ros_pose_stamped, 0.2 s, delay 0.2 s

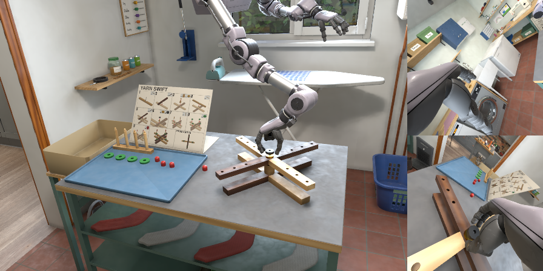R 414 -378 121, 1 0 -100, -99 -11 -1, 40, tips 15 19 124, 23 74 125, 5 74 125, -11 41 61, -27 38 56. L 419 318 436, 42 2 -91, -80 47 -36, 96, tips 15 12 123, 26 -105 124, 5 -106 125, -16 -106 122, -40 -102 103. Base. Camera 886 -1393 691, -56 72 -41, 81 58 -7
right_pose: {position: {x: 0.4141, y: -0.3781, z: 0.1210}, orientation: {x: -0.745, y: 0.668, z: -0.002, w: 0.002}}
right_gripper: {position: 0.0402}
right_thumb: {thumb_x: 0.0150, thumb_y: 0.0191, thumb_z: 0.1240}
right_index: {index_x: 0.0229, index_y: 0.0742, index_z: 0.1254}
right_middle: {middle_x: 0.0050, middle_y: 0.0743, middle_z: 0.1255}
right_ring: {ring_x: -0.0115, ring_y: 0.0410, ring_z: 0.0611}
right_little: {little_x: -0.0271, little_y: 0.0375, little_z: 0.0558}
left_pose: {position: {x: 0.4186, y: 0.3175, z: 0.4360}, orientation: {x: -0.503, y: 0.837, z: -0.102, w: 0.191}}
left_gripper: {position: 0.0960}
left_thumb: {thumb_x: 0.0150, thumb_y: 0.0120, thumb_z: 0.1231}
left_index: {index_x: 0.0259, index_y: -0.1054, index_z: 0.1244}
left_middle: {middle_x: 0.0050, middle_y: -0.1062, middle_z: 0.1253}
left_ring: {ring_x: -0.0161, ring_y: -0.1063, ring_z: 0.1217}
left_little: {little_x: -0.0397, little_y: -0.1020, little_z: 0.1032}
base: {forward: 0.0000, left: 0.0000, turn_left: 0.000}

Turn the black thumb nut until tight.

right_pose: {position: {x: 0.4141, y: -0.3781, z: 0.1210}, orientation: {x: -0.784, y: 0.621, z: -0.002, w: 0.002}}
right_gripper: {position: 0.0409}
right_thumb: {thumb_x: 0.0152, thumb_y: 0.0189, thumb_z: 0.1240}
right_index: {index_x: 0.0232, index_y: 0.0746, index_z: 0.1254}
right_middle: {middle_x: 0.0050, middle_y: 0.0746, middle_z: 0.1254}
right_ring: {ring_x: -0.0114, ring_y: 0.0396, ring_z: 0.0657}
right_little: {little_x: -0.0273, little_y: 0.0372, little_z: 0.0591}
base: {forward: 0.0000, left: 0.0001, turn_left: 0.000}
